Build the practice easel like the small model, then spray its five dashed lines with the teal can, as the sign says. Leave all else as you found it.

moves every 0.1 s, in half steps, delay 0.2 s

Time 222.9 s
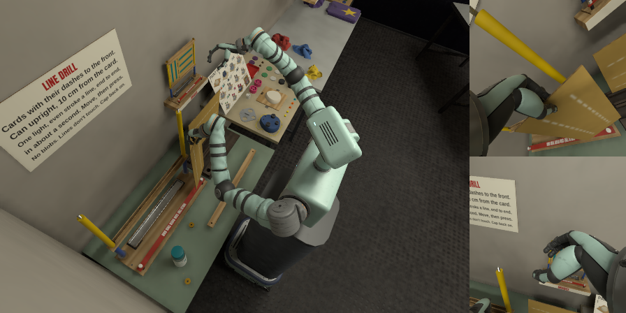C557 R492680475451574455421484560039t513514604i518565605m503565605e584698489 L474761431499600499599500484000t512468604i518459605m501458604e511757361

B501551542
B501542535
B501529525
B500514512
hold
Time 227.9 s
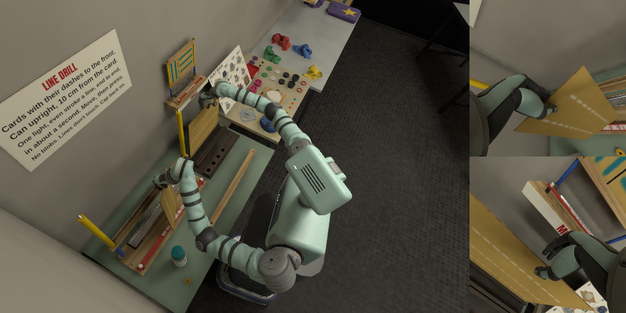C557 R485779512499600500412500548026t513520605i518559605m503558605e571734468 L449761375500600500600500503000t512468604i518459605m502458604e499757318

R502514496 Lt503469483i497524486m502510495
hold
Lm501508496
Rt500504500i500498501m500498501 Lm498504499
Rt500506500i500496501m500496501
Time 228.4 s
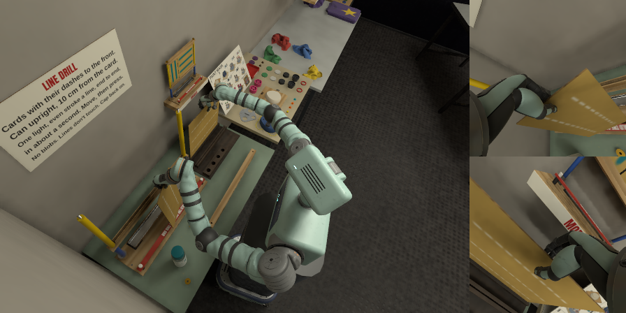C557 R485784512500600500412500548026t513520605i518559605m503558605e571737467 L449761375500600500600500503000t511468604i518460605m507457606e499757318

Ri500496500m500495500 Lt507469483i497521487m500511494
Rt500505500i500493500m500494500
Rt500505500i500493500m500494500 Lt509470483i497520488m501513492
Rt500505500i500494500m500495500 Lm502514492
Rt500505500i500493500m500494500 Li497521488m503514491
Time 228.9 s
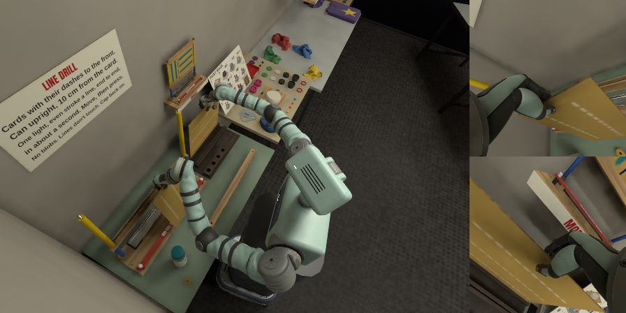C557 R485784512499600500412500548014t513526605i518553606m503553605e571737467 L449761375500600500600500503000t508467603i518461604m502455606e499757318

Rt500505500i500493500m500494500
Rt500505500i500493500m500494500 Lt508469483i497522487m502512493
Rt500505500m500495500 Lm501511494
Rt500506498i500494498m501497499
Rt502519491i499487494m501495496 Lm503513492
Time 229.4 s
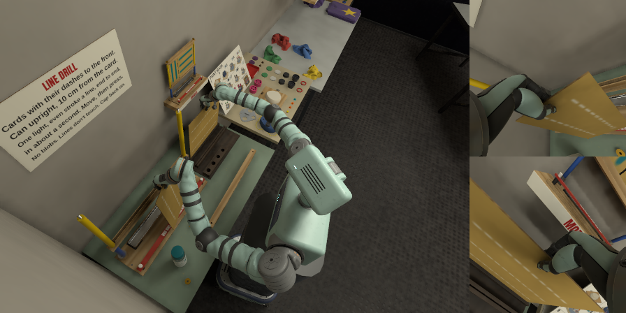C557 R485784512499600500412499548001t513532605i518545606m503545606e571737467 L449760375500600500600500503000t510468604i518460605m502456605e499757318

Rt504529484i498480490m501491494
Rt504531482i497479489m501490494 Lt509469482m502512493
Lm501510494
Rm500490494 Lm500509495
Ri498478488 Lm498506497
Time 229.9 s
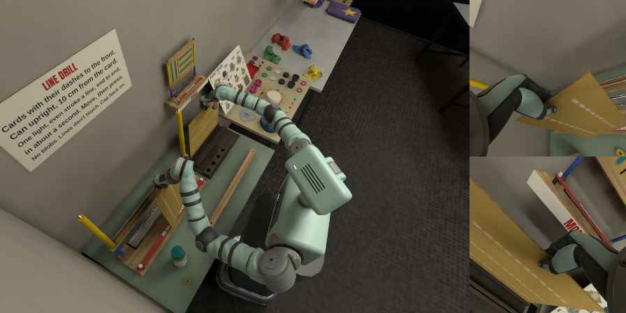C557 R485784512499600500412499548000t513534604i518543606m505544605e571737467 L449761375500600500600500503000t511468604i518460605m505456605e499757318

hold
Lm498509496
Lt510470482m499512494
hold
R501494494 Lm500513493
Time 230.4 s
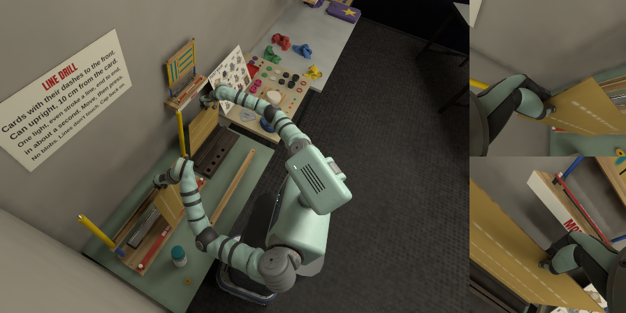C557 R485784512499600500412499548000t512534604i517543606m501543605e571737467 L449761375500600500600500503000t510467603i518460605m504454606e499757318

R500494490 Lt510469482m503513492
Lm502512493
Lm498508496
Lm501511494
hold
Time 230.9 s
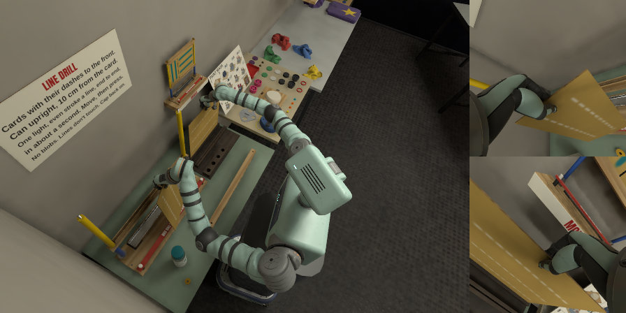C557 R485784512499600500412499548000t512534604i517543606m501543605e571737467 L449760375500600500600500503000t511468603i518460605m502457605e499757318

hold
hold
hold
hold
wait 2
R500470497 L486470473501506502500
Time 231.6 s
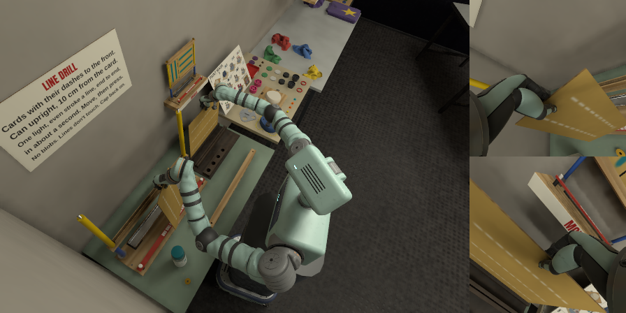C557 R485784512499600500412499548000t512534604i517543606m501543605e571737467 L449760375500600500600500503000t512468603i518459605m503457605e499757318

R500442497 L470442450501512504500e460472457
R503428493 L462428436502516506500t510469482e441454434
R505424489 L462422432502518506500e449454438
R518430473 L462420432502518506500e463458450
R534438454 L461420434501518504500
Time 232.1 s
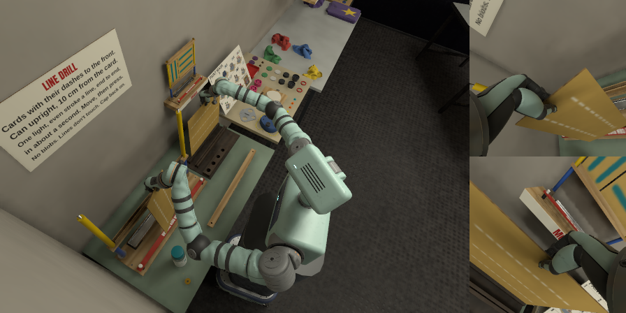C557 R484772511499600500412499548000t512534604i517543606m501543604e572732469 L442749365497600501600503493000t512468604i518459605m503457605e492752309

R550446438 L462420436501518504500
R557452424 L464424438500518507500
R552456414 L462424436500516507500
R541456408 L458428437502516506500
R511456404 L450446457502514506500
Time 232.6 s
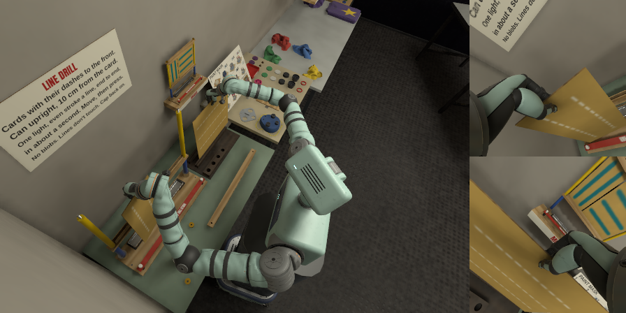C557 R495758497499600501412499548000t512534604i517543606m501543604e587723473 L430728348492600502597509476000t512468604i518459605m503457605e483740297

R484458404 L446466482501508504500
R466460406 L449488504
R459462409 L457502518
R457462411 L471504518
R459460409499500498500 L486502512
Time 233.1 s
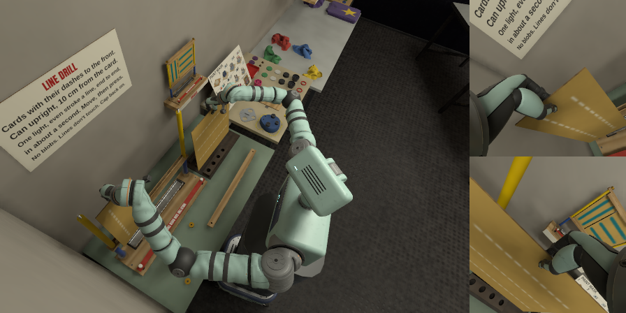C557 R493747471499600501412499548000t512534604i517543606m501543604e588717473 L417718342489599504594511468000t512468604i518459605m503457605e480728293

R460458408 L498500504
R459458407
R456460406498498501500
R456462409
R457462411
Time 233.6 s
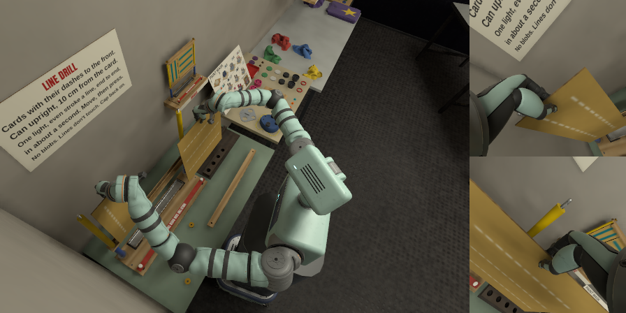C557 R481737447500600500412500548000t512534604i517543606m501543604e568715469 L413719344489599504594512468000t512468604i518459605m503457605e479726295

R457462411 L502496499500502500500
R459462409
R459462409500500500500e427474441
R459460409e430476434
R459462409e432476428
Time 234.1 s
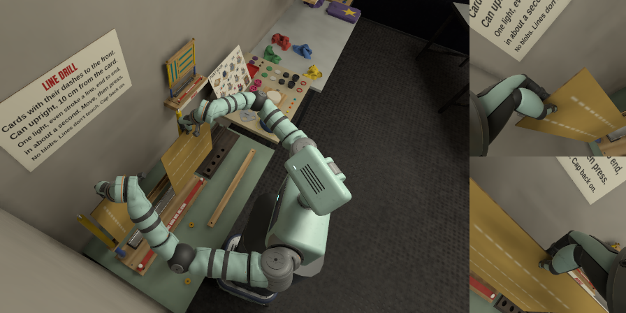C557 R468727423501600500412501548000t512534604i517543606m501543605e547707458 L413719344489599504594512467000t512468604i518459605m503457605e479726295

R458462412
R458464419
R452474446
R448486475
R453498503
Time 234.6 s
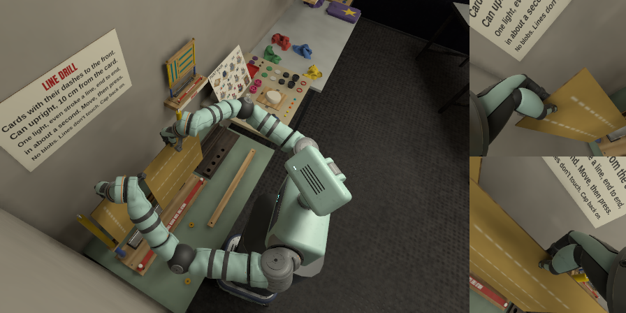C557 R455718399501600500412501548000t512534604i517543606m501543604e530699438 L413719344489599504594512467000t512468604i518459605m503457605e479726295

R461504520
R474504523
R487502516
R496500508
hold
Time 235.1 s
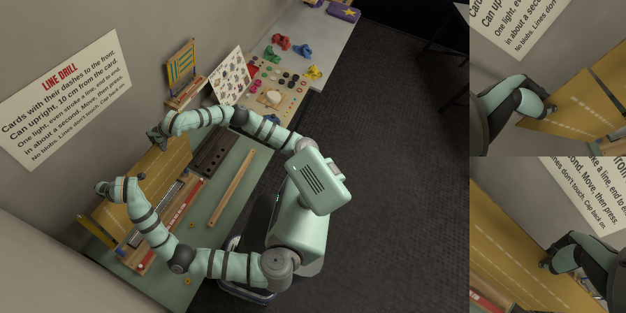C557 R444718400501600500412501548000t512534604i517543606m501543604e524699428 L413719344489599504594512467000t512468604i518459605m503457605e479726295

Lt511469482m501511493
hold
hold
hold
R504496502 L504498502
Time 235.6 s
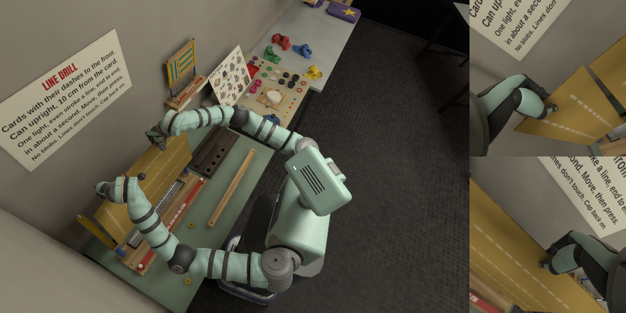C557 R443719401500600500412500548000t512534604i517543606m501543604e524700428 L413719344489599504594512467000t514468604i518459605m502458604e479726295

R505498504 L505498504
R505498504
Lt506468482i497524486m502507496
hold
hold
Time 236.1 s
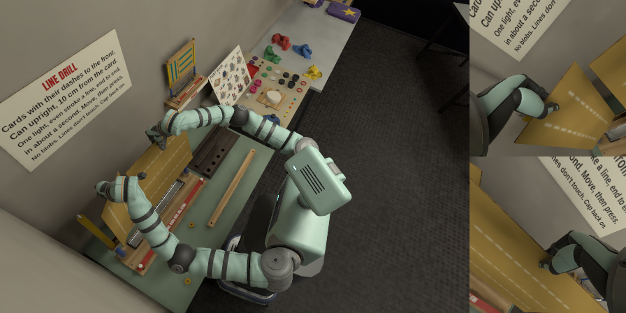C557 R443719402500600500412500548000t512534604i517543606m501543604e524700428 L413719344489599504594512467000t517468604i518458605m503461603e480726295

R503496500 L503496500500504500500
R501496502500500503500 L501496502502508499500t504469482i497525485
R502496503501498504500 L501496502502510499500
R502498503501498504500 L501496502500510500500
R502498503 L501496502500510500500
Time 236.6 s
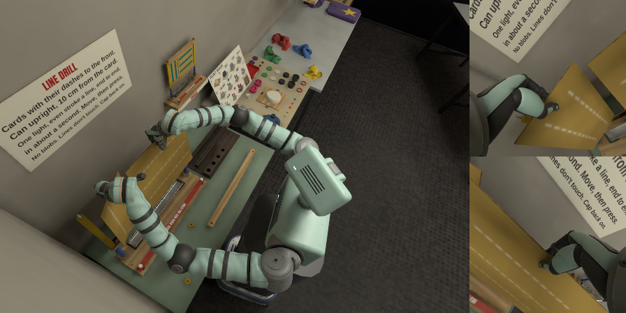C557 R443719402499600500412499548000t512534604i517543606m501543604e524700428 L412719345490599505592511464000t516468604i518458605m502461603e479726295

R502498503498500504500 L500496500502510499500
R502498503499500506500 L500496500502510499500
R502498503501498504500 L503498500500510500500t503469482
R501496504500498503500 L503498500500510500500
R498496504499498506500 L501496502499510498500
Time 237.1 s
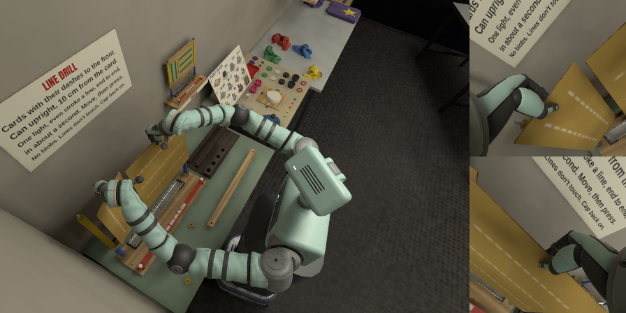C557 R442719403495600500412496547000t512534604i517543606m501543604e525702430 L412719345491599506588511455000t516468604i518458605m502461603e479724295

R498498504 L501496502499510498500
R498498504500500503500 L501496502502510499500
R498496504500500503500 L500496500502510499500
R498496504 L500496500500510500500
R498498504 L503496500500510500500t502469482
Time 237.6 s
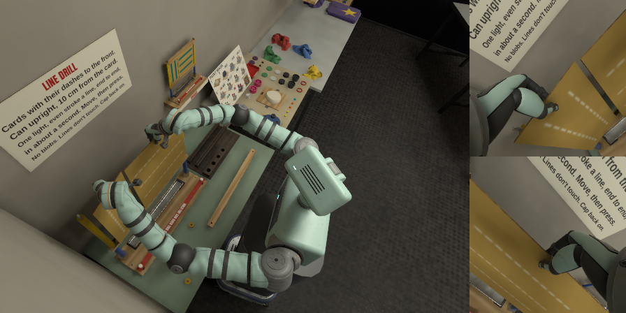C557 R441719404492600499411493546000t512534604i517543606m501543604e525703431 L411719345493599507584510446000t515468604i518458605m502461603e479723295

R500498503 L503496500500510500500
R500498503 L500496500500510500500
R498496504 L501496502502510499500
R498496504 L498498504502510499500
R500496503 L492498506500510500500
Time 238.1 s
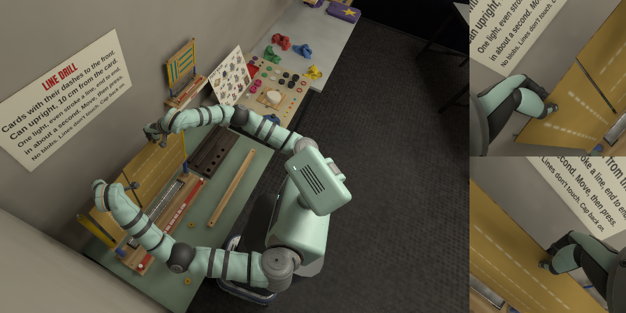C557 R439719405492600499411493545000t512534604i517543606m501543604e525703431 L410719346494600508578510438000t515468604i518458606m502460603e479721295

R500496503i498477488m503490495 L490496507500506500500
R498498504 L490496507500502500500
R498498504 L490498507
R498496501 L491498509
Rt504530483i498477487m501490495 L496496505t502469483i497526485m502507496
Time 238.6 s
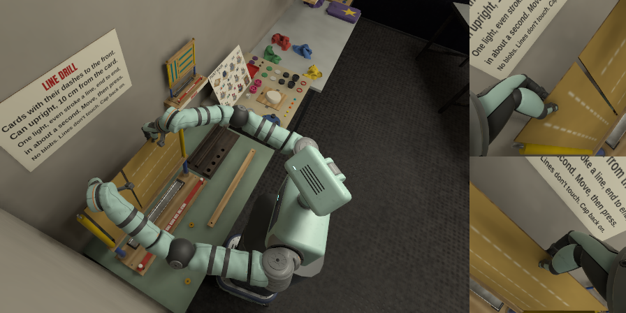C557 R438719406492600499411493546000t512534604i518543606m503544605e524703430 L407719347495600508574509434000t515468604i518458606m502460604e479717297

hold
hold
Rm499491495
hold
hold
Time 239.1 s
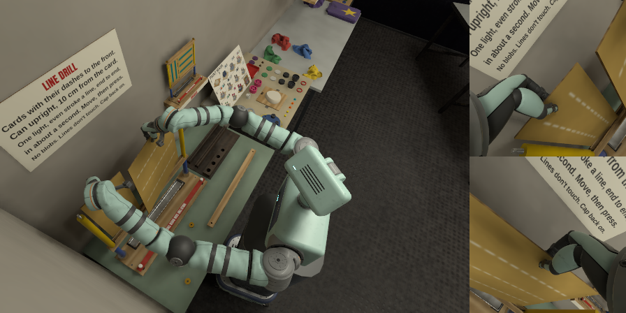C557 R437719406492600499411493545000t511534604i517542605m505545606e524703429 L405719348495600508574509434000t514468604i518458605m502460604e479715299

R507498500501504502500t507530484i498479488m501488494 Lt502468482
R510496498504508502500
R514496495504508502500
R513496494504508502500
R511496495504508502500
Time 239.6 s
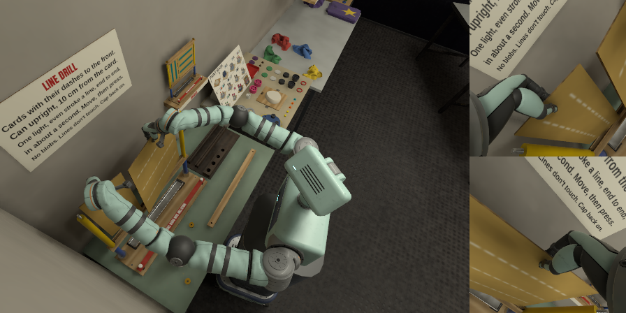C557 R438719406491600501413491549000t511534604i518542605m504545606e524703429 L405719348495600508575509434000t512468604i518459605m502459604e479715299

R511496495504508502500 Lm503510494
R511496495504510502500
R512496496504510502500
R508496497506510501500 Lm502509495
R504496499504508499500
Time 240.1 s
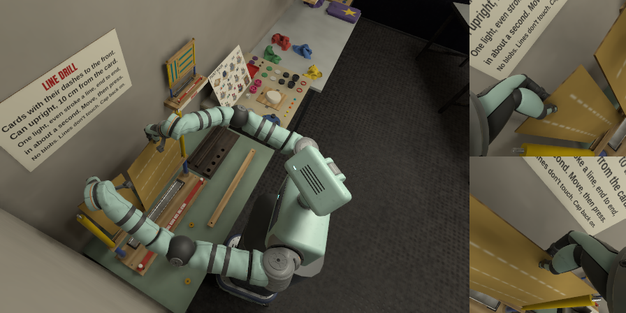C557 R440719404489599506418488555000t512534604i518542605m505545606e524702429 L405719348495600508575509434000t512468604i518459605m502458605e479715299

R498498504503506500500t507530483
R492498506
R490496507
R491496509
R496498505
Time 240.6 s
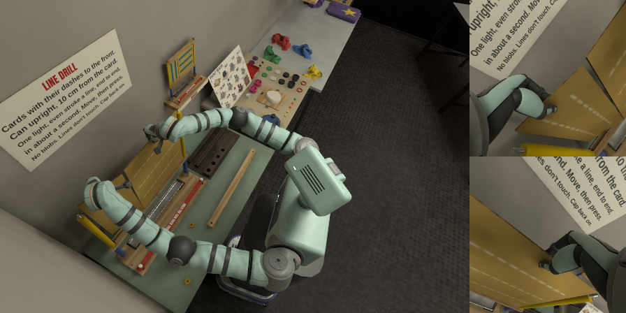C557 R438719405489599509421486559000t512534604i518542605m505545606e523701426 L405719348495600508575509434000t512468604i518459605m502458605e479715299

hold
hold
Rt508530483m500488493 L506496501500496500500
R503496500501502502500 L506496501500494500500
R503496500502504503500 L506498501498492501500
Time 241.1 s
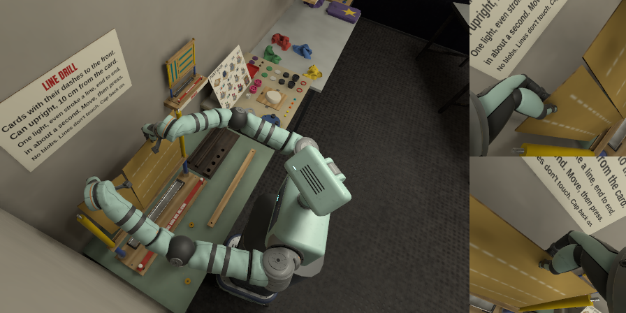C557 R437719406489599509421486559000t512534604i518542605m505545606e523701425 L405719348495600508575509434000t512468604i518459605m502458605e479715299

L506498501497490500500
R504498499500504503500 L506498501497490500500
R504498499501504502500 L506496501498492501500
R503498500501504502500t509530483 L506496501498492501500
L507496500498492501500
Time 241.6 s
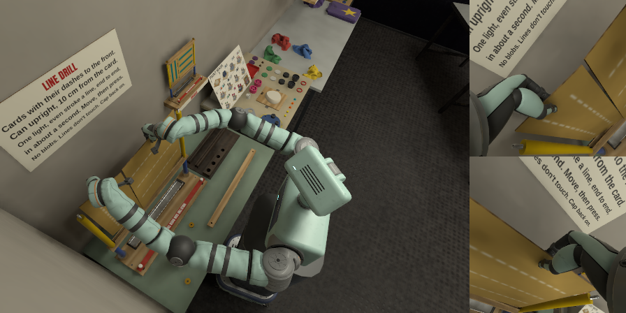C557 R437720406487599510423484562000t512534604i518542605m508545606e522701425 L405719349494600506580508441000t512468604i518459605m502458605e479716299

R504500499501502502500 L507498500498492501500
R504502499502502503500i498479489m497487493 L506498501500490500500
R504502499501502502500 L506496501500490500500
R506504501 L506496501498492501500
R506504501i498478488m502490494 L506498501497492500500
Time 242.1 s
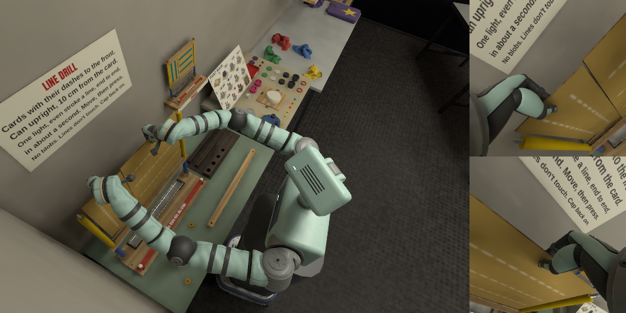C557 R437720406486598512425482563000t513534604i518543606m504545606e522701425 L405720349493600505585508448000t512468604i518459605m502458605e479717299

R503504500i498476487m502496497 L506500501497490500500
R503504500 L506504501
R504504499 L506510501500498500500
R504504499t503530483 L506514501500498500500
R504504499 L504514499
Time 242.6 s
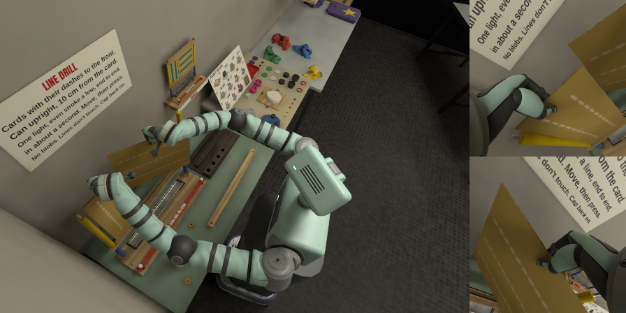C557 R437722406486598512425482563000t517534604i518544606m503541604e522703425 L406721349493600503588508454000t512468604i518459605m502458605e479718300

L502510499
L500510500
Rt502529483m501495497
L496508498500500500500
R497506500 L497508495
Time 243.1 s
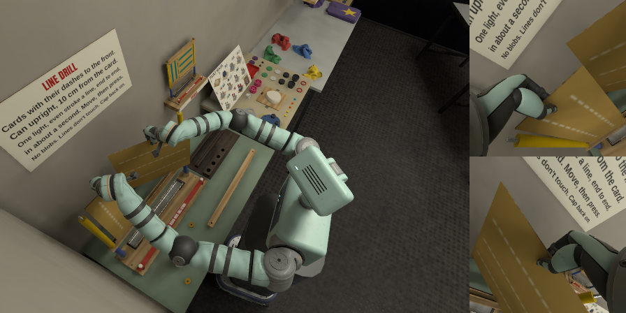C557 R437722406486598512425481563000t517534604i518544606m503541604e522703425 L407722349493600503589508454000t512468604i518459605m502458605e480719300

hold
Rt501529483i497475486
hold
hold
Rt500529483
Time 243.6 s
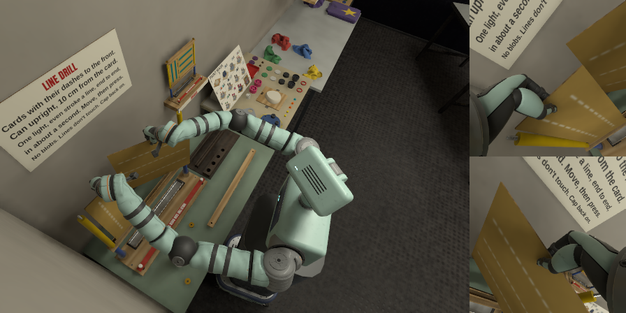C557 R437723406486598512425481563000t517535604i518545606m504541604e522703425 L406722349492600503589508454000t512468604i518459605m502458605e480719300

hold
hold
hold
hold
Rt500528484m500495498
hold
hold
hold
hold
hold
Rt499528484
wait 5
Rt498528484 L499500498
L500494500498500501500t505468482i497524486m502510494
L504492509495498503500
L509488520493496507500m501509495
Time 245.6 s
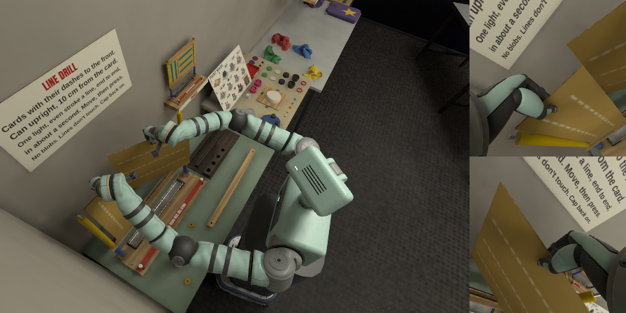C557 R437723406486598512425481563000t516535604i518545606m504542604e522703425 L406722349492600503589508454000t512468604i518459605m502458605e480719300

L514488527492494510500m499505498
L516490526491496509500
Ri497476487m500491495 L511492516495498506500t507468482m502512494
hold
Rt502527485m500489494
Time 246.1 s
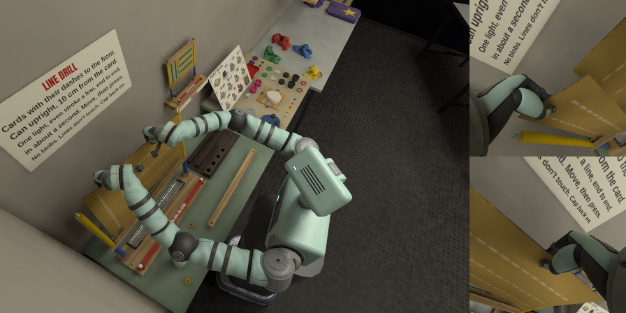C557 R437723406486598512425481563000t512535604i518543606m504545606e522703425 L408720354486599496589511457000t509467603i518461605m504454606e480719303

Lt509468482i497521487m502514492
hold
hold
L503498500t509468481m501512493
Rt503528485i497478488
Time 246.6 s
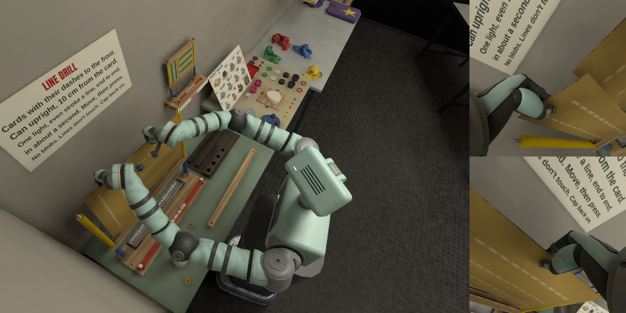C557 R437723406486598512425481563000t512535604i518543606m507545606e522703425 L408720354485599496589512457000t510468604i518461605m504455606e480719303

hold
hold
Rt504528485m497488494
hold
Lt510468481
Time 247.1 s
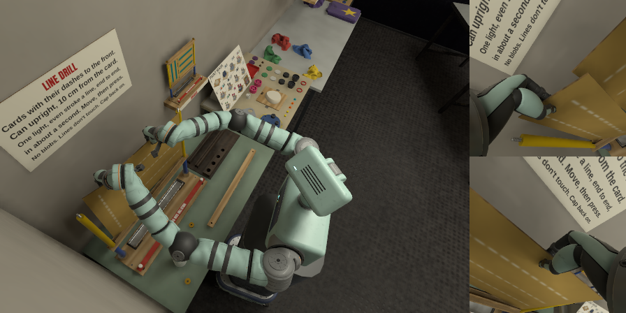C557 R437723406486598512425481563000t512535604i518543606m507545606e522703425 L408720354485599496589512457000t510467603i518461605m504455606e480719303

Rm503490495
hold
L504498502500498500500
L507496503500492503500
L511494505499486506500
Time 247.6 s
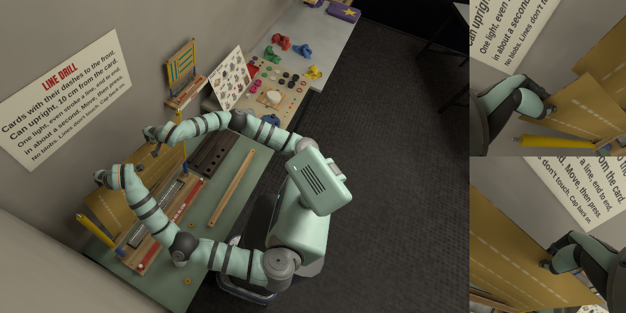C557 R437723406486598512425481563000t512534604i518543606m502545606e522703425 L408720354485599496590512457000t511467604i518460605m504455606e480719303

L513494508499484508500
L513494508499482508500
L514494510499482508500t511468481i497522487
L514492510499482508500
Rt506528485m502489494 L515492507499482508500
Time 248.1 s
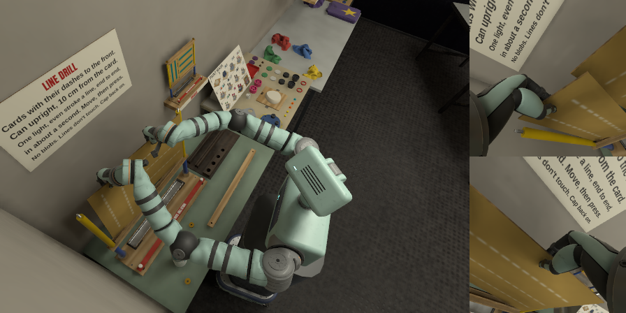C557 R437723406486598512425481563000t512534604i518543606m502545606e522703425 L410719355480598493594517470000t511467604i518460605m504455606e481721304

L513494505497484507500
L508496504498490504500
hold
Rm499488493
hold
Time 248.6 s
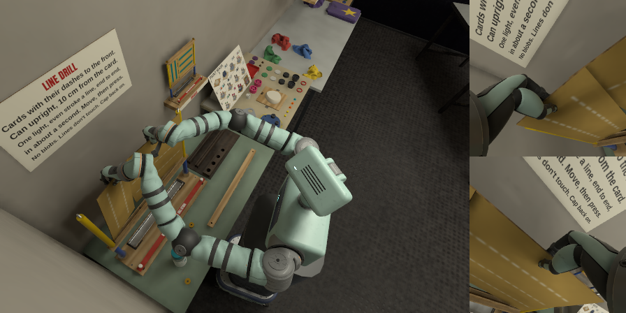C557 R437723406486598512425481563000t513534604i518543606m506545606e522703425 L412718356476596489596522482000t513467604i518459605m504456605e482722307

hold
Rm502490494
hold
hold
hold
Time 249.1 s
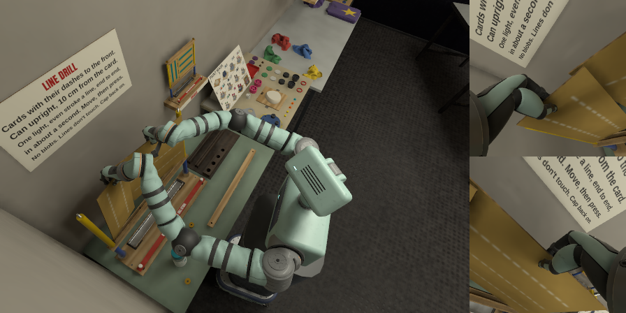C557 R437723406486598512425482563000t513534604i518543606m503544606e522703425 L412718356476596489596522482000t513467604i518459605m504456605e482722307

L511496505498510501500
L515496507496520501500
L519496509493522500500
L517498507493520500500
L511504505497514500500
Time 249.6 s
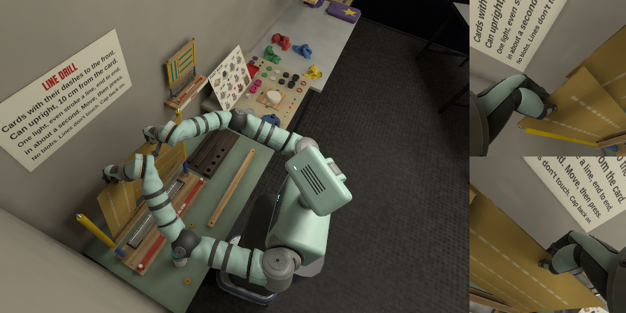C557 R437723406485598512425481563000t513534604i518543606m504544606e522703425 L413718357475596489594522472000t513467604i518459605m504456605e481723306

L504508502
L503510500
Rm500489494 L503512500
L503510500
L503504500
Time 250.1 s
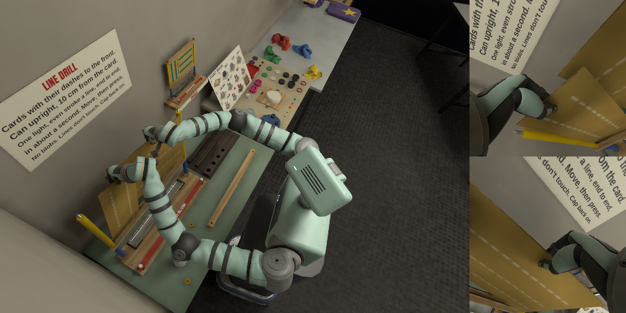C557 R437723406486598512425481563000t513534604i518543606m504544606e522703425 L415721358474596490591521464000t513467604i518459605m504456605e481726305

Rm498488493 L503500500
hold
hold
Rt505528484m501490494
L501498502
